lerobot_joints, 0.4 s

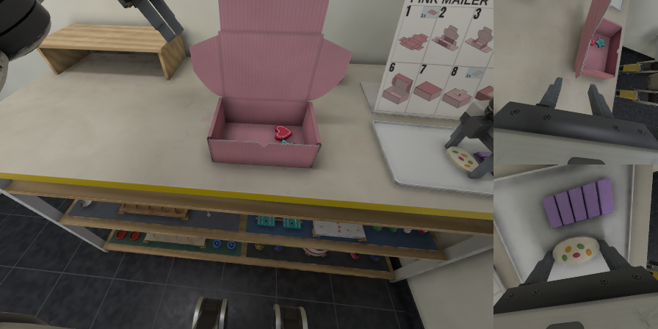R joints 86 65 -91 77 -98 87 -78, 477 -475 18, 0 -14 -99, -100 -1 0, 84. L joints 103 16 -81 11 117 -108 -81, 598 209 225, -5 -57 -82, -100 -3 9, 50. Torso joints 352. Base. Head 5 50. Camera 117 7 371, 64 6 -77, 9 -100 0
{"right_j1.pos": 86.5, "right_j2.pos": 65.4, "right_j3.pos": -91.0, "right_j4.pos": 77.0, "right_j5.pos": -98.3, "right_j6.pos": 87.2, "right_j7.pos": -78.4, "right_grip.pos": 76, "left_j1.pos": 103.2, "left_j2.pos": 15.8, "left_j3.pos": -81.3, "left_j4.pos": 11.3, "left_j5.pos": 116.7, "left_j6.pos": -108.0, "left_j7.pos": -80.8, "left_grip.pos": 45, "t1.pos": 352.0, "forward.pos": 0.0, "left.pos": 0.0, "turn_left.pos": 0.0, "pan.pos": 5.0, "tilt.pos": 50.0}

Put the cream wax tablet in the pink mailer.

{"right_j1.pos": 90.3, "right_j2.pos": 65.3, "right_j3.pos": -89.1, "right_j4.pos": 78.0, "right_j5.pos": -97.9, "right_j6.pos": 92.8, "right_j7.pos": -78.1, "right_grip.pos": 74, "left_j1.pos": 103.2, "left_j2.pos": 15.9, "left_j3.pos": -81.3, "left_j4.pos": 11.3, "left_j5.pos": 116.7, "left_j6.pos": -108.0, "left_j7.pos": -80.8, "left_grip.pos": 45, "t1.pos": 352.0, "forward.pos": 0.2, "left.pos": 0.0, "turn_left.pos": 0.0, "pan.pos": 5.2, "tilt.pos": 49.8}
